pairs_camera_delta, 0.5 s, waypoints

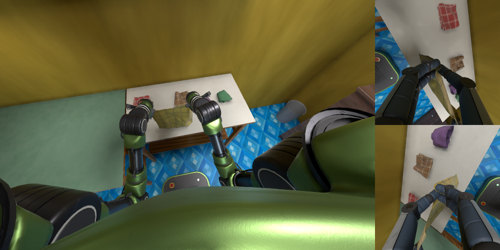R 22 -113 692, -8 -3 100, 54 84 7, 0, tips 0 -3 146, 12 5 147, -12 6 148. L -199 -75 673, -10 -3 99, 23 -97 0, 0, tips 0 7 146, 12 -4 148, -12 -3 148. Base. Head -11 63. Camera 853, 0 -45 -89

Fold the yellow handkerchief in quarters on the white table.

R: position x=+2 y=+13 z=+9 rotation rx=-0.1 ry=+0.7 rz=+0.2 thumb thumb_x=+0 thumb_y=+14 thumb_z=-7 index index_x=+0 index_y=-10 index_z=-5 middle middle_x=+0 middle_y=-12 middle_z=-5 | L: position x=+1 y=+13 z=+10 rotation rx=-0.1 ry=-0.2 rz=-0.1 thumb thumb_x=+0 thumb_y=-13 thumb_z=-6 index index_x=+0 index_y=+10 index_z=-4 middle middle_x=+0 middle_y=+11 middle_z=-5 | base forward=+0 left=+0 turn_left=+0.0 | head pan=-0.1 tilt=+0.0
